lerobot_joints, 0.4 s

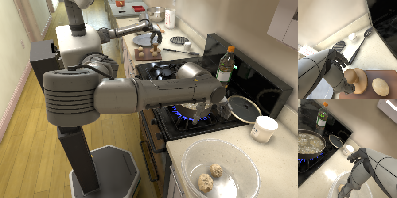R joints 68 131 -79 119 -74 40 -172, 410 -512 1190, 0 0 -100, 100 -6 0, 104, tips 9 -10 133, 25 112 135, 7 113 135, -11 113 131. L joints 29 60 -17 97 44 -76 38, 683 510 1034, -1 0 -100, -97 -24 1, 64, tips 12 -10 134, 25 -89 135, 6 -92 135, -11 -92 131. Torso joints 805. Base. Camera -6 -901 1701, 31 71 -63, 91 -40 0
{"right_j1.pos": 68.2, "right_j2.pos": 131.1, "right_j3.pos": -78.8, "right_j4.pos": 118.8, "right_j5.pos": -73.7, "right_j6.pos": 40.2, "right_j7.pos": -172.5, "right_grip.pos": 100, "right_thumb_x.pos": 8.8, "right_thumb_y.pos": -10.0, "right_thumb_z.pos": 133.1, "right_index_x.pos": 24.9, "right_index_y.pos": 112.3, "right_index_z.pos": 134.9, "right_middle_x.pos": 6.5, "right_middle_y.pos": 112.7, "right_middle_z.pos": 135.3, "right_ring_x.pos": -11.4, "right_ring_y.pos": 113.1, "right_ring_z.pos": 131.3, "left_j1.pos": 29.2, "left_j2.pos": 59.8, "left_j3.pos": -17.4, "left_j4.pos": 97.1, "left_j5.pos": 44.4, "left_j6.pos": -75.7, "left_j7.pos": 37.8, "left_grip.pos": 62, "left_thumb_x.pos": 12.0, "left_thumb_y.pos": -10.0, "left_thumb_z.pos": 133.7, "left_index_x.pos": 24.8, "left_index_y.pos": -89.4, "left_index_z.pos": 135.2, "left_middle_x.pos": 6.3, "left_middle_y.pos": -91.5, "left_middle_z.pos": 135.4, "left_ring_x.pos": -11.2, "left_ring_y.pos": -92.2, "left_ring_z.pos": 131.3, "t1.pos": 805.1, "forward.pos": 0.0, "left.pos": 0.0, "turn_left.pos": 0.0}

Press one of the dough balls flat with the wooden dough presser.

{"right_j1.pos": 68.2, "right_j2.pos": 131.2, "right_j3.pos": -78.8, "right_j4.pos": 118.8, "right_j5.pos": -73.6, "right_j6.pos": 40.2, "right_j7.pos": -172.5, "right_grip.pos": 100, "right_thumb_x.pos": 8.8, "right_thumb_y.pos": -9.9, "right_thumb_z.pos": 133.1, "right_index_x.pos": 24.9, "right_index_y.pos": 112.2, "right_index_z.pos": 134.9, "right_middle_x.pos": 6.5, "right_middle_y.pos": 112.7, "right_middle_z.pos": 135.4, "right_ring_x.pos": -11.4, "right_ring_y.pos": 113.0, "right_ring_z.pos": 131.4, "left_j1.pos": 26.6, "left_j2.pos": 56.8, "left_j3.pos": -19.1, "left_j4.pos": 94.1, "left_j5.pos": 40.4, "left_j6.pos": -70.6, "left_j7.pos": 37.5, "left_grip.pos": 49, "left_thumb_x.pos": 13.2, "left_thumb_y.pos": -16.4, "left_thumb_z.pos": 133.7, "left_index_x.pos": 24.8, "left_index_y.pos": -81.6, "left_index_z.pos": 135.2, "left_middle_x.pos": 6.3, "left_middle_y.pos": -83.6, "left_middle_z.pos": 135.4, "left_ring_x.pos": -11.1, "left_ring_y.pos": -84.2, "left_ring_z.pos": 131.3, "t1.pos": 805.1, "forward.pos": 0.1, "left.pos": -0.1, "turn_left.pos": 0.0}
